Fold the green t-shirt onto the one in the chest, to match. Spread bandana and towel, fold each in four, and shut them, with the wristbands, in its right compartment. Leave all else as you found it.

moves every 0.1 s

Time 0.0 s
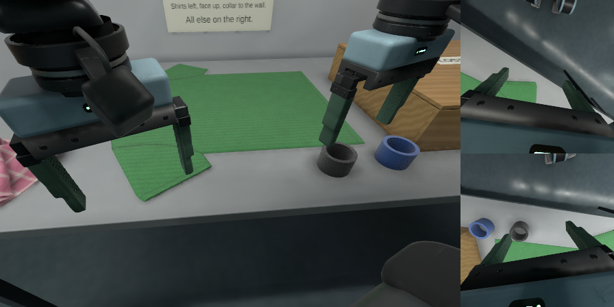C542 R546546314500600500410500456110e617492281 L473549290500600500410500456110e409507247 E473542

hold
E490494
E464479
E433461
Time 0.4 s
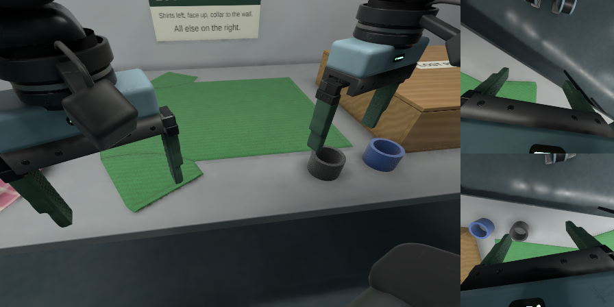C540 R539547317500600500414500449110e612493289 L468550287500600500414500449110e408508240 E469539

E410448
E407446
E427457
hold
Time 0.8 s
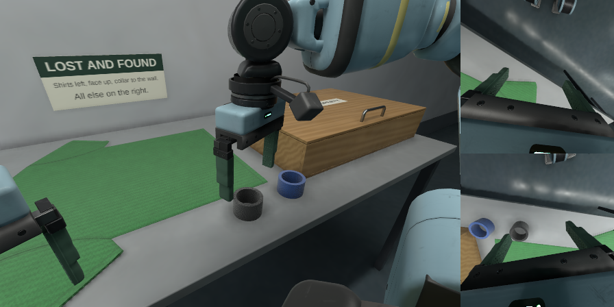C528 R507552323500600500436500423110e585498322 L450555272500600500436500423110e409512207 E449528

hold
hold
hold
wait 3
E505500
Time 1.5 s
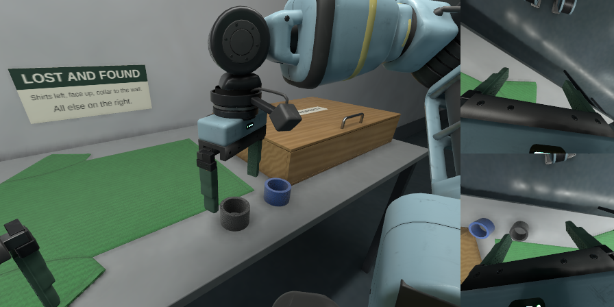C526 R501553324500600500441500420110e579499327 L447556268500600500441500420110e410513201 E446526

E523500
E552500
E585500
E615500
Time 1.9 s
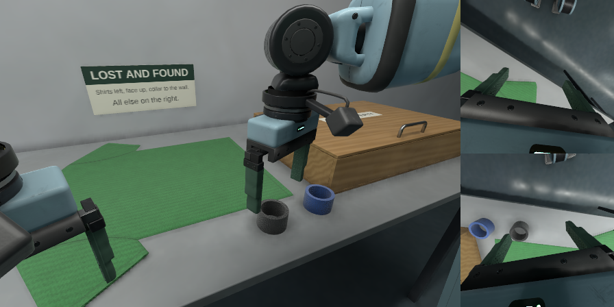C526 R519553322500600500427500432110e596499311 L456556277500600500427500432110e407513218 E456526

E636500
E648500
E650500
E641500
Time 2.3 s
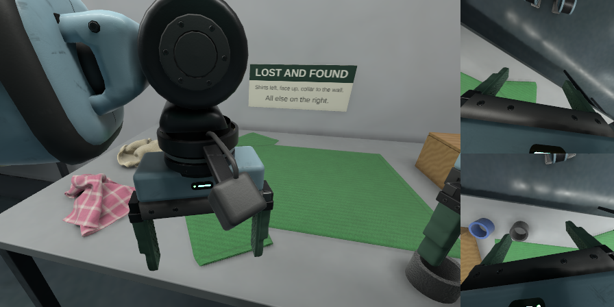C526 R570553293500600500401500486110e627499239 L493556292500600500401500486110e419513272 E491526

E622500
E594500
E560500
hold
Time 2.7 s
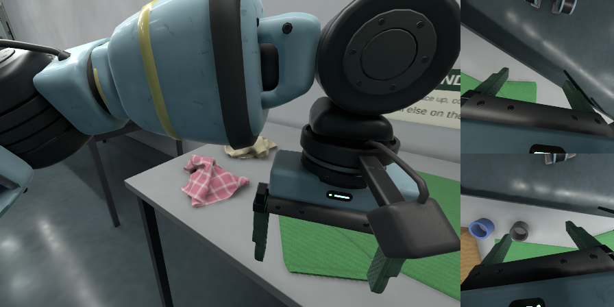C526 R593553253500600500406500533110e619499179 L525556288500600500406500533110e450513304 E519526

hold
hold
hold
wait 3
R500498500 L500498500
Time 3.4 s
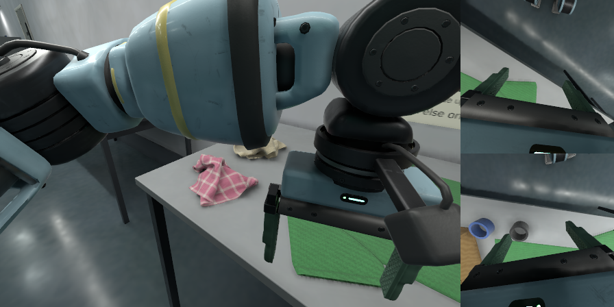C526 R594553250500600500407500535110e618499176 L526556287500600500407500535110e451513305 E520526

R500494500e499494499 L500494500e502502502
R500489499e498487498 L500489499e503502503
R500485499e497482498 L500485499e503497501
R500481500e497480498 L500481500e503492500
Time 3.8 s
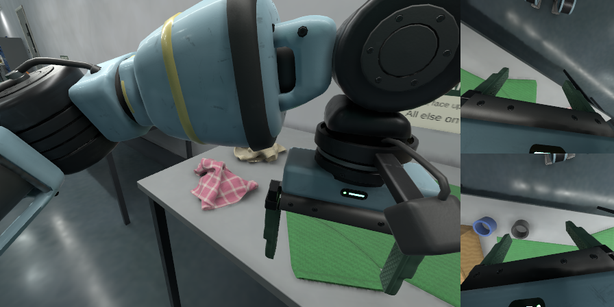C526 R594552251500600500406500535110e617499177 L526555288500600500406500535110e453518307 E520526

R500477500e496478498 L500477500501500500500e503489499
R499476500e496477498 L500476500e503487498
R499479500e497479499 L500479500e502487498
R500481500501500500500e498480499 L500481500e501487498
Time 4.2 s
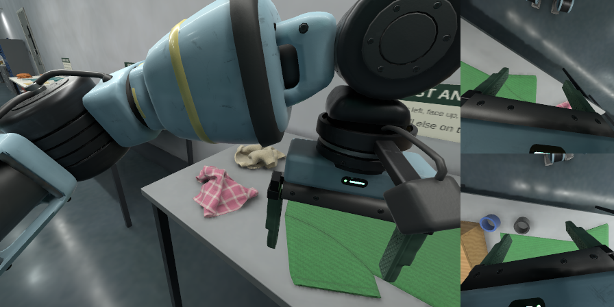C526 R595551254500600501406500535110e617498179 L527554290500600501406500535110e455521308 E520526

R501481500e498479498 L500481500e501486498
R500478500e497478499 L500478500e501484498
R500479500e497479500 L500479500e501484498
R500481500e498480500 L500481500e501485498
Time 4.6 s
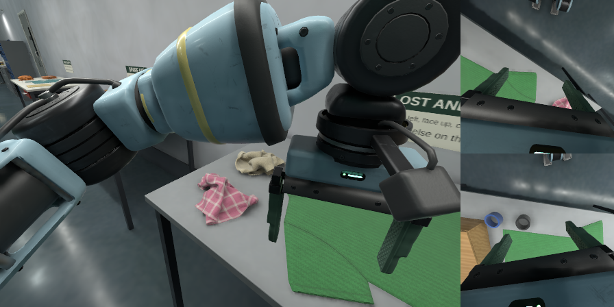C526 R596551256500600501407499536110e616498180 L528554293500600501406500535110e456524310 E520526

R500480500e498479500 L500480500e501484498
R500478500e497477499 L500478500e501483498
R500477500e497477499 L500478500e501482497
R500479500e497478499 L500480500e500483497
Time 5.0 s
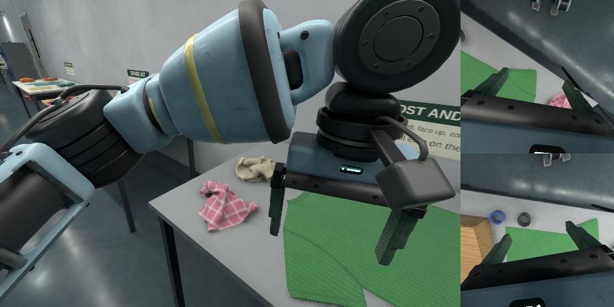C526 R597550258500600502407499535110e616497182 L529553295500600501407500535110e458525311 E520526

R500481500e498479499 L500481500e500484497
R500480500e498478499 L500479500e500483497
R500479500e497477499 L500478500e500481496
R500479500e497477499 L499479500501500500500e500481496
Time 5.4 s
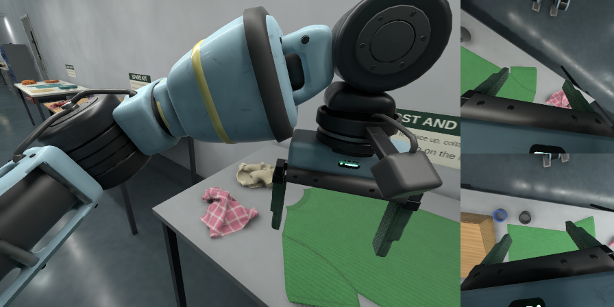C526 R598551261500600501407499535110e616497185 L530554298500600501407500536110e459527313 E520526

R500480499e497477498 L499480500e500483496
R499480499e497477498 L500481500e499482496
R499481500e497477499 L500481500e499482495
R500481501e497477499 L500481500e500483494
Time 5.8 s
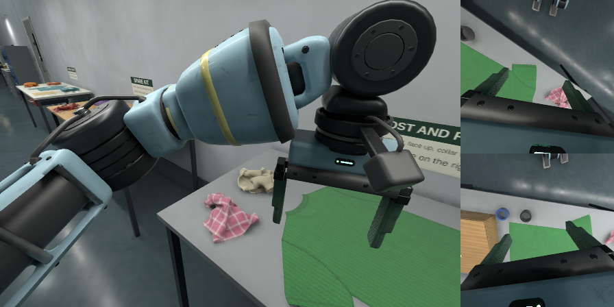C526 R599552266500600501406500535110e616497189 L532555302500600502406500535110e460530315 E520526

R500481500e496476499 L500481500e500484494
R500481500e496476499 L500482500e500484493
R500485500e496477500 L500485500e499486492
R501490501e497478501 L501490501499500500500e499489492
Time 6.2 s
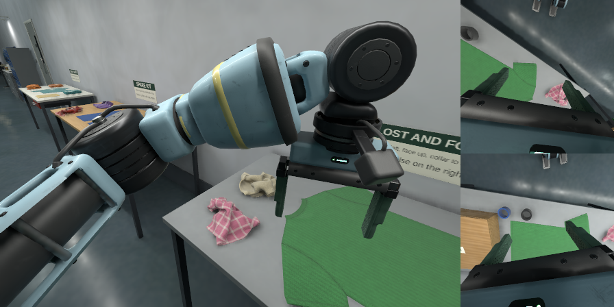C526 R602556272500600501406500535110e617498195 L534559309500600502407500536110e463533318 E520526

R501496502499500500500e499486503 Le501497495
R501501502 L501502501499500500500
L500504501
hold
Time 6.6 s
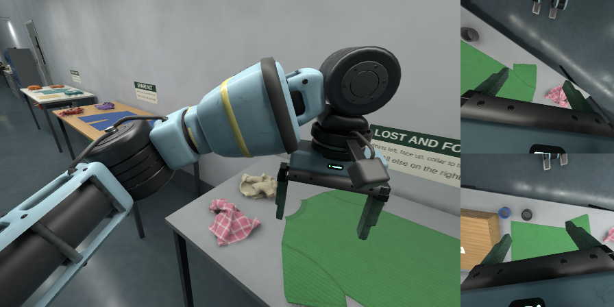C526 R603559275500600500407500535110e618497199 L535562312500600500406500535110e464536319 E520526

hold
hold
hold
B502498497
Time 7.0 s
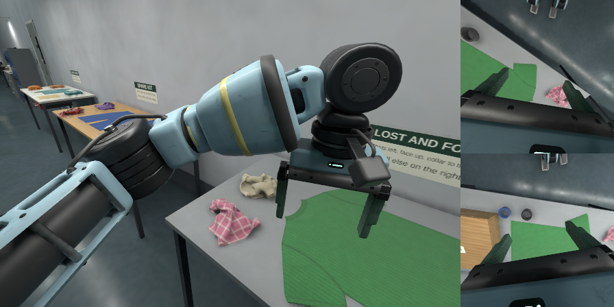C526 R603559275500600500406500535110e618497199 L535562312500600500406500535110e464536319 E520526

B505495492
B508491487
B511487483
B514483478
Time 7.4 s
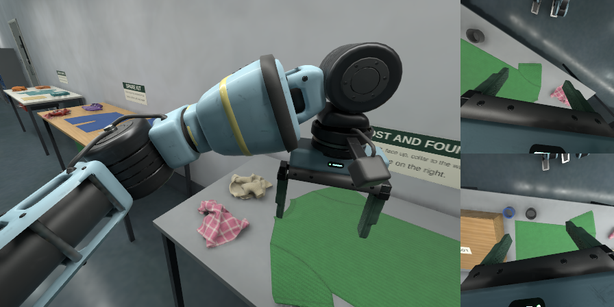C526 R603558275500600500407500535110e617497199 L535562312500600500406500535110e462536319 E520526

B517480473
B520477469
B522475465
B524472462
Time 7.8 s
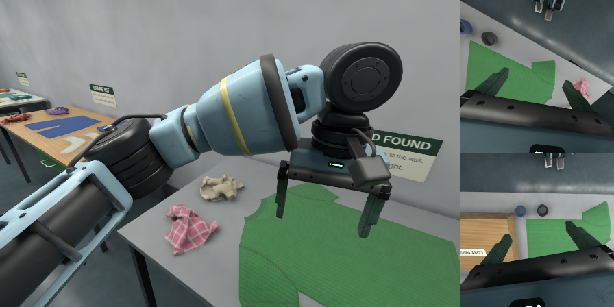C526 R603558275500600500407500535110e616497200 L535562312500600500406500535110e460536318 E520526

B526469458
B528466455
B530465452
B531463451
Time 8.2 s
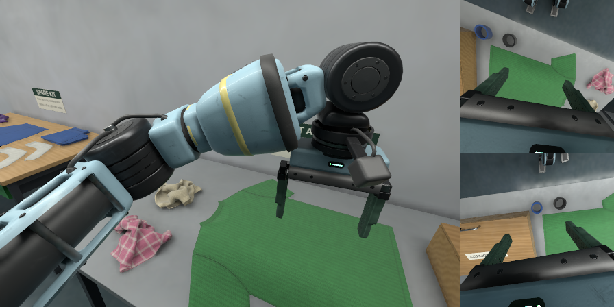C526 R603558275500600501406500535110e615497200 L535562312500600500406500535110e459536318 E520526

B532462449
B532461447
B533460446
B533460446
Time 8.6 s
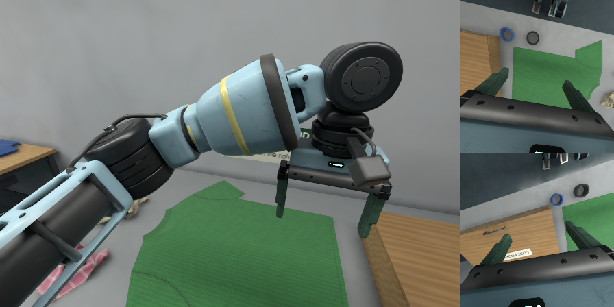C526 R603558275500600501406500535110e615497200 L535561312500600500406500535110e459536318 E520526

B533460447
B533460447
B532461448
B531463450
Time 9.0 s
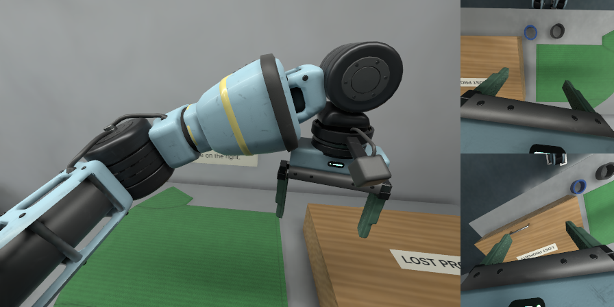C526 R603558275500600500406500535110e615497200 L535562312500600500406500535110e459536318 E520526

B530464452
B528466454
B527468456
B525470459
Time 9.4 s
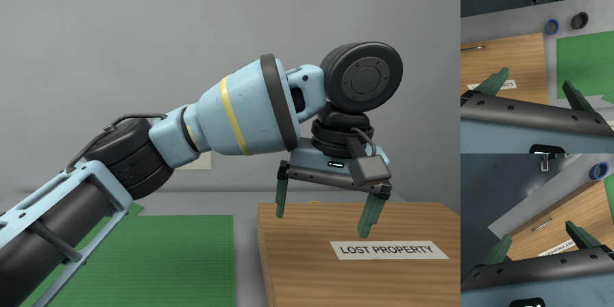C526 R603558275500600501406500535110e616497200 L535562312500600500406500535110e460536318 E520526

B523473463
B521476468
L498499500500500500500 B518479472
B515482476
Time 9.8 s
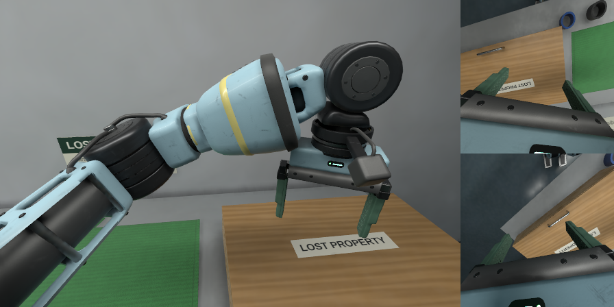C526 R603558275500600500406500535110e616497199 L535561312500600500406500535110e461536318 E520526

L499500499 B512486480
B510490485
B507493490
B503496495
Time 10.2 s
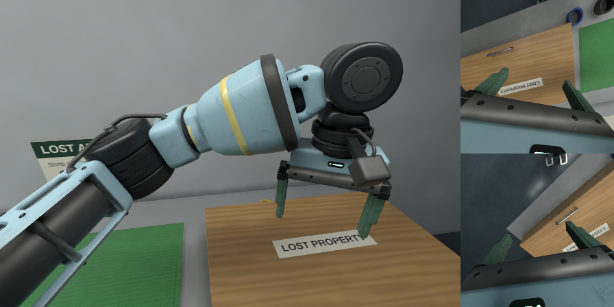C526 R603558275500600500406500535110e617497199 L535562312500600500406500535110e463536319 E520526

hold
L499499499
hold
hold
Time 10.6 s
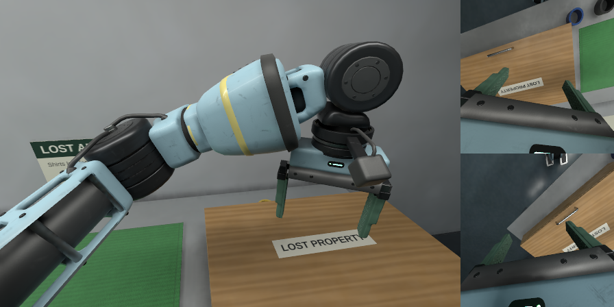C526 R603558275500600501406500535110e618497199 L535561312500600500407500535110e464536320 E520526

hold
hold
hold
hold
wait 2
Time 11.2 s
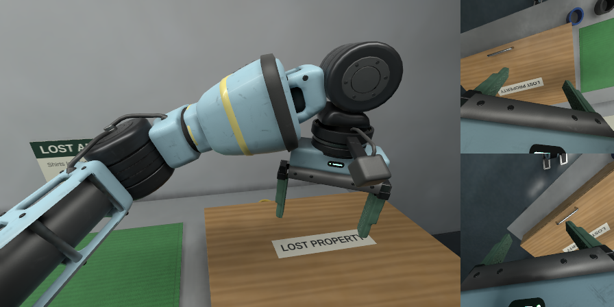C526 R603558275500600500406500535110e618497199 L535561312500600500406500535110e464536319 E520526

E490509
E466529
E439552
E425565
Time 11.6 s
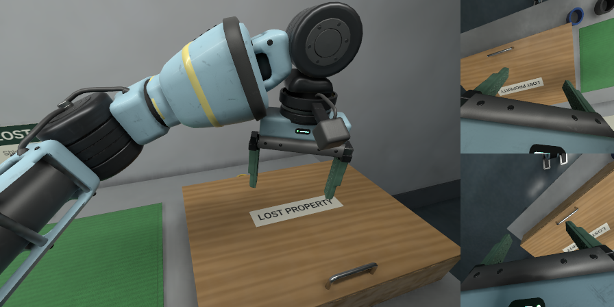C534 R594555292500600500402500520110e620494219 L521558317500600500402500520110e449533313 E511534

E433557
E458536
hold
hold
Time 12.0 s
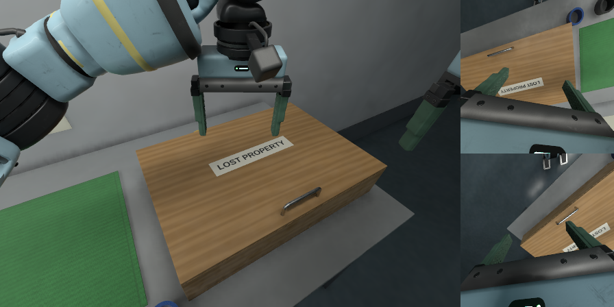C543 R580551310500600500400500502110e620490243 L504555321500600500400500502110e434529304 E500543

hold
hold
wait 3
R502500500
R507501500501499500500
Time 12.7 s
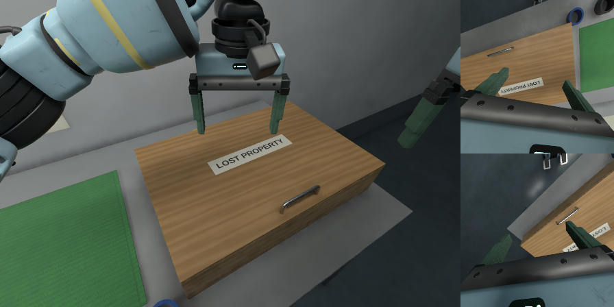C543 R581551310500600501400500501110e620490243 L504554321500600500400500501110e434529304 E500543

R513502499502499500500
R518503498503499499500e508505489
R523504498503498499500e509505486
R526506498504496499500e512509484
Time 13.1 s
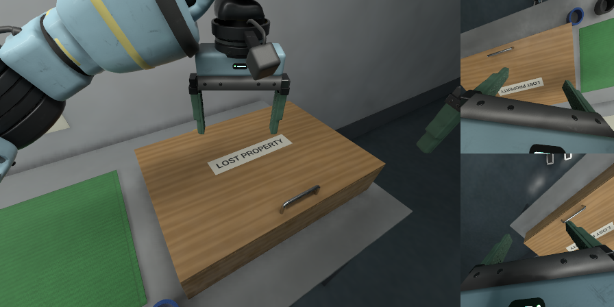C543 R589553309501600505400501498110e624493239 L504554321500600500400500501110e434529304 E500543

R529509497504495499500e515513482
R532512495504495499500e517517481
R532515495504494499500e518520480
R530519494504492499500e518524480
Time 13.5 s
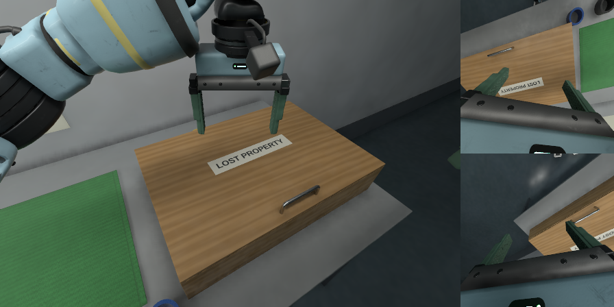C543 R601558307501599511400502491110e631500230 L504554321500600500400500501110e434529304 E500543

R527523494504490499500e519528481
R523526495505488499500e519532481
R518529496505486499500
R511533498504484499500
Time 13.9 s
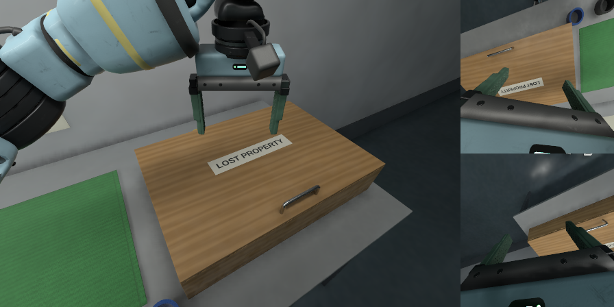C543 R613571305499598518405505470110e639514223 L504555321500600500400500501110e434529304 E500543

R503533502505482499500e513538495
R495534505506480499500e512543499
R487534507506477498500e510544504
R479532510506475498500e507541510
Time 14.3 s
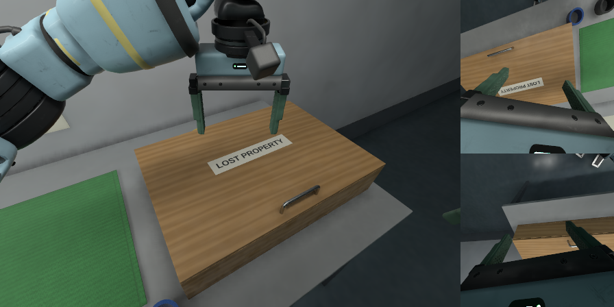C543 R611584306495597525417510446110e644532222 L504554321500600500400500501110e434529304 E500543

R472529513507474497500e504540516
R466525515508473496500
R461520516509472496500e498532524
R457517515510472495500e496527525
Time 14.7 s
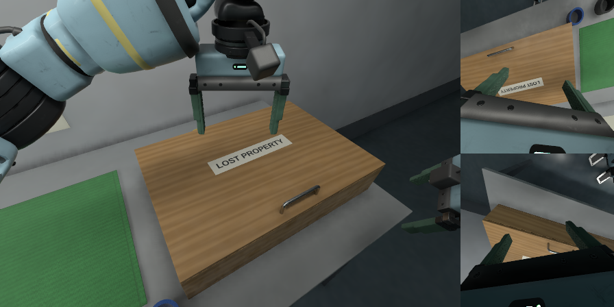C543 R594597314487593533451523416110e645549231 L504555321500600500400500501110e434529304 E500543

R454511515511472494500e494524528
R454507513511472494500e492520529
R454505511511473494500e491515529
R456501510511475493500e491512528
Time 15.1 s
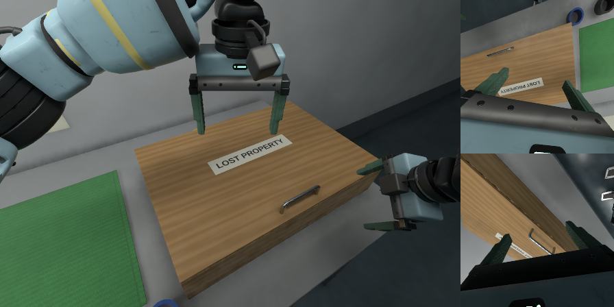C543 R574600319480589541492541409110e642558243 L504555321500600500400500501110e434529304 E500543

R459498508511477493500e490508527
R463498505510479494500e490504524
R467498503509481494500e492502521
R472497502509483494500e491501519
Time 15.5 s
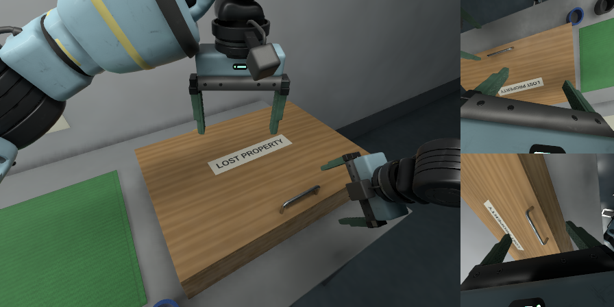C543 R558600322475585547524553419110e637560255 L504555321500600500400500501110e434529304 E500543

R476497501507486495500e493500516
R481497500506490497500e494499512
R487498500504493498500
R493498500502495498500
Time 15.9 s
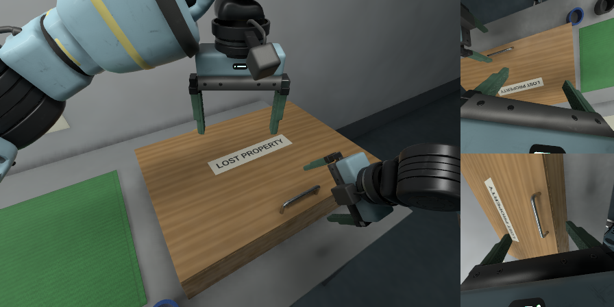C543 R551598322473582550538557427110e634560261 L504555321500600500400500501110e434529304 E500543

R497499500501498499500
hold
hold
hold
R500501500500500500460 L492502500500496493460e479502499
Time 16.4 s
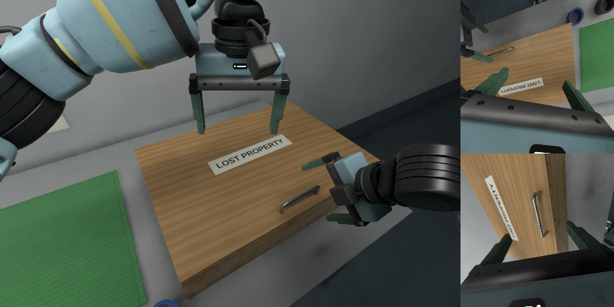C543 R550598322472582550540557428110e634560261 L504554321500600500400500501110e434529304 E500543

R499502501500500500460 L484504500499492487460
R498502501500500500460 L479505499498491484460
R498502501500500500460 L479504499499491484466
R500502502500500500467 L481503500499491484500
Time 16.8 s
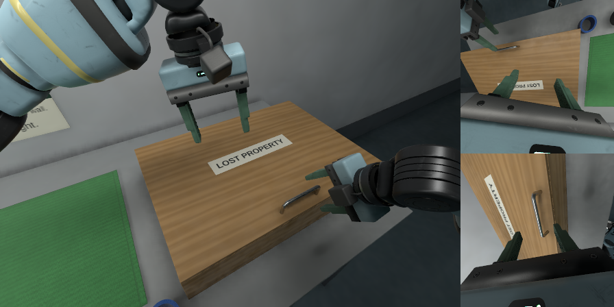C543 R550599322472582550540557428057e634561261 L496556321522598500403522488066e416535303 E500543

R500502502 L482503500498491484500
R499502501 L481504500498491485500
R499502501 L480503500499491485500
R499503501 L480503500499491484500
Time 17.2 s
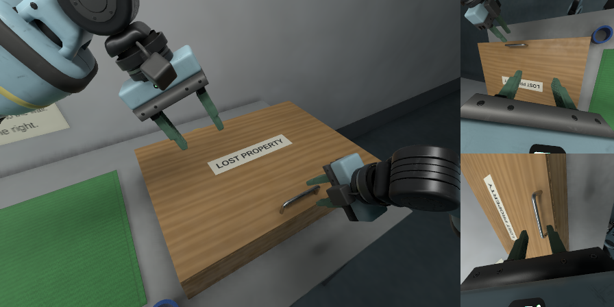C543 R549600323472582550540557428039e633561262 L487558321544590503413543475060e399545297 E500543

R499502501 L480503501499491484500
R499502501 L480503501498491484500
R500502502 L480502501498491485500
R500502502 L480502501499491485500
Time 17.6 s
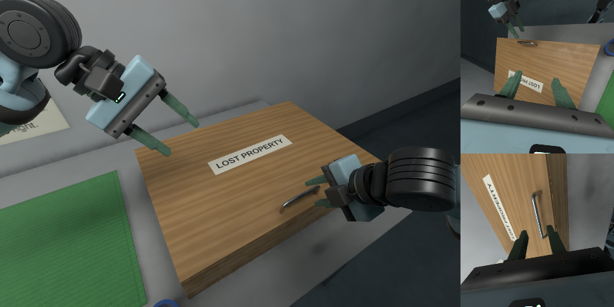C543 R549601324472582550540557428039e633562262 L479559322564577508431562462060e384555287 E500543

R499502501 L480502501499491484500
R499502501 L480502501499491484500e470513465
R499502501 L479502501499491485500
R499502501 L479501501499491485500
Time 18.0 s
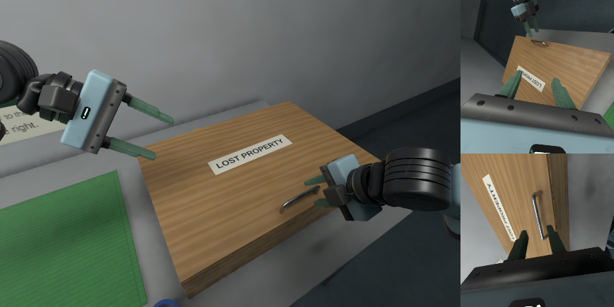C543 R549602324472582550540557428039e633563263 L470559322578560517453575453060e371561272 E500543

R499503501 L479502501499491484500
R499502502 L479502502499491484500
R499502502 L479502502498491484500
R500502501 L479501501499491484500
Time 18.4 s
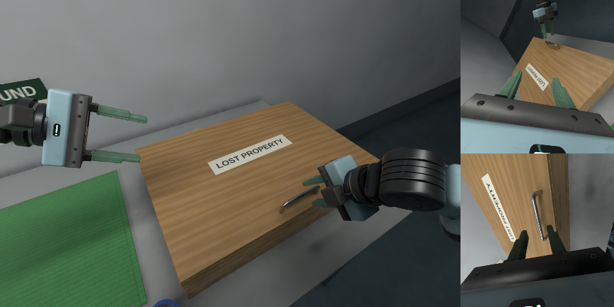C543 R548603325472582550540557428039e632563264 L460560323587540528480582446060e361564255 E500543

R500502501 L478501501499491484500
R499502501 L478501501499491484500
R499502502 L478501501499492485500
R499502502 L479501502499492486500
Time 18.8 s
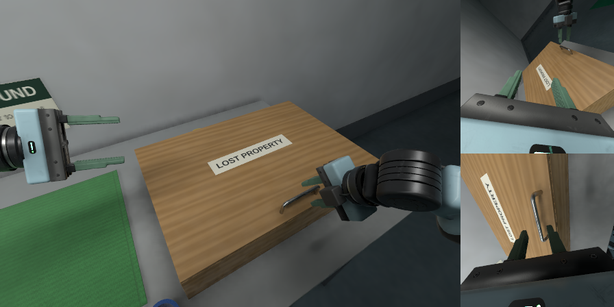C543 R548604326472582550540557428039e632564264 L450561324590519539507583444060e356561240 E500543

R499502501 L481501502499492487500
L483501501499493488500
R500501501 L485501501499494488500
R500502501 L485502502499494489500
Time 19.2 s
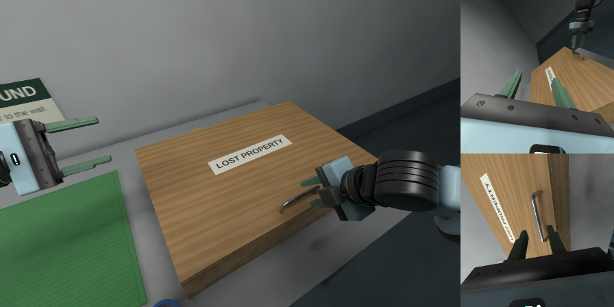C543 R548605326472582550540557428039e632564264 L442561325587503549529578445060e354561231 E500543

R499502501 L482502502499493488500
R499502501 L478501501499492486500e510541478
L482502501499494488500
L491501500
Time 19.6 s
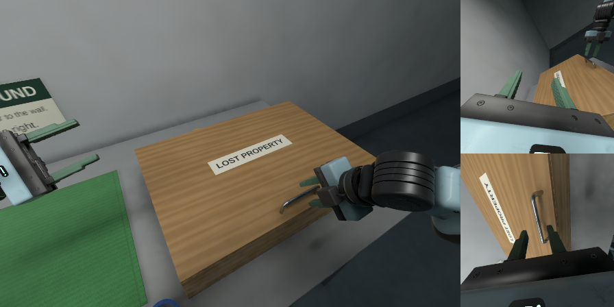C543 R548605327472582550540557428039e631565265 L434562325581488558548570447060e357574224 E500543

L499500500500499499500
hold
hold
R501499501500500499540
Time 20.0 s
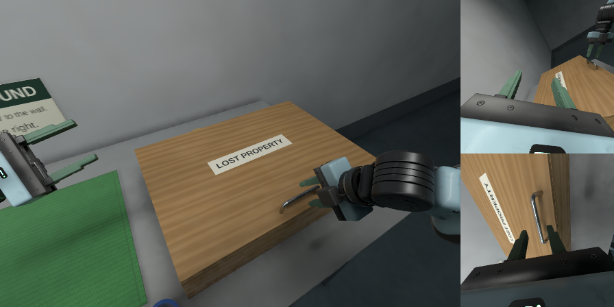C543 R548606326472582550540557428039e631565264 L433562325580488559549570448060e358575223 E500543

R505491503497498494540
R510481504494496487540
R512476504494495484538
R512476504493495483500
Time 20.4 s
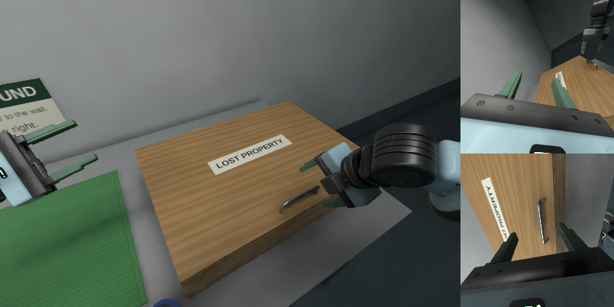C543 R551599328483589543551545427090e629560270 L433562325580488559549570448060e358575223 E500543

R512476504493496483500
R512477504494496485500
R507486503496498491500
hold
